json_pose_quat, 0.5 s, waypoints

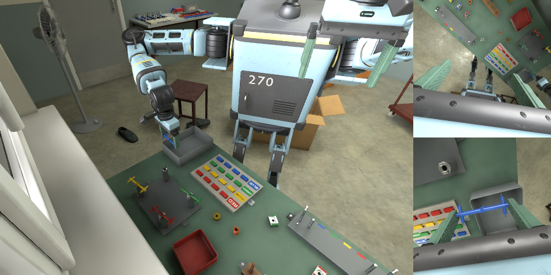R 292 -371 914, -5 2 -100, -54 -84 1, 91. L 474 98 1338, -1 0 -100, 0 -100 0, 110. Base. Camera 921 -23 1509, -74 -22 -64, -29 96 1
{"right": {"position": [0.292, -0.371, 0.914], "rotation": [0.001, -0.959, 0.281, 0.026], "gripper": 0.091}, "left": {"position": [0.474, 0.098, 1.338], "rotation": [0.001, 1.000, 0.000, -0.003], "gripper": 0.110}, "base": [0.000, 0.000, 0.000]}

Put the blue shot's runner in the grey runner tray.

{"right": {"position": [0.230, -0.380, 0.886], "rotation": [0.047, -0.944, 0.266, 0.188], "gripper": 0.075}}
